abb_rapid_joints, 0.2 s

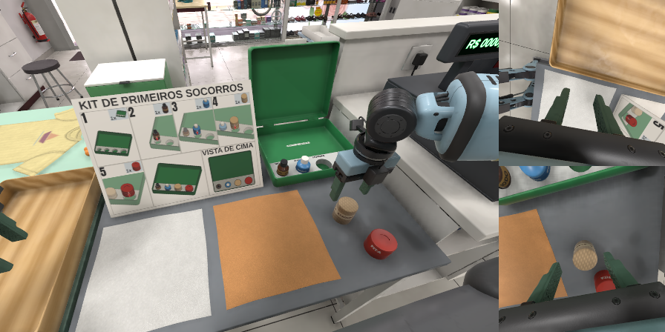R joints 138 65 -118 118 93 -78 51, 440 -334 897, 0 -1 -100, -2 -100 1, 70. L joints 145 63 -111 121 -77 87 -34, 427 298 980, 0 0 -100, 100 1 0, 40. Torso joints 394. Base. Head -15 45. Camera 197 -21 1300, 68 -18 -71, -26 -97 0
T_ROB_R: MoveAbsJ [138.1,65.4,-118.0,117.8,92.8,-78.1,51.5], vmax, fine, tool0;
T_ROB_R: g_MoveTo 69.7;
T_ROB_L: MoveAbsJ [145.3,62.6,-110.9,120.6,-77.4,87.1,-34.0], vmax, fine, tool0;
T_ROB_L: g_MoveTo 40.2;
Set_torso [393.8];
Set_base [0.0,0.0,0.0];
Set_head [-15.1,45.1];

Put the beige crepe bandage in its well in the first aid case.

T_ROB_R: MoveAbsJ [138.2,67.0,-118.0,119.9,92.3,-78.8,52.0], vmax, fine, tool0;
T_ROB_L: MoveAbsJ [145.2,62.5,-110.9,120.5,-77.4,87.1,-34.0], vmax, fine, tool0;
Set_base [-0.1,0.0,0.0];
